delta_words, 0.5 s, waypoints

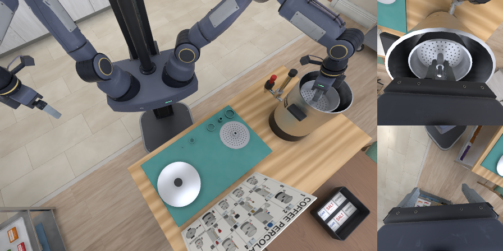R -513 531 304, 0 100 0, 91 0 -41, 110. L 482 622 392, 19 97 -17, 66 0 75, 18. Base. Camera 872, -3 91 40, 100 3 0

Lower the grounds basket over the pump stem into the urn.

R right 0 L down 8 close 18
